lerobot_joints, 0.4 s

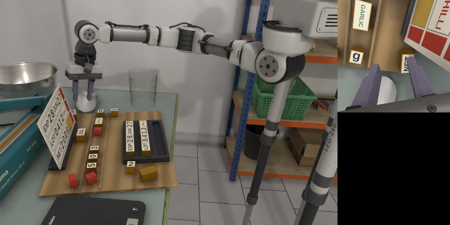R joints 61 89 -82 82 87 -88 84, 829 -195 105, 16 4 -99, 88 45 16, 38. Torso joints 649. Base. Camera 669 707 521, -14 -87 -47, -99 14 3
{"j1.pos": 60.8, "j2.pos": 88.6, "j3.pos": -82.3, "j4.pos": 81.5, "j5.pos": 86.7, "j6.pos": -87.8, "j7.pos": 83.7, "grip.pos": 34, "t1.pos": 649.2, "forward.pos": 0.0, "left.pos": 0.0, "turn_left.pos": 0.0}

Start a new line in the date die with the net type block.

{"j1.pos": 55.7, "j2.pos": 85.3, "j3.pos": -81.8, "j4.pos": 70.0, "j5.pos": 82.7, "j6.pos": -84.2, "j7.pos": 93.4, "grip.pos": 34, "t1.pos": 658.1, "forward.pos": 0.1, "left.pos": 0.0, "turn_left.pos": 0.0}
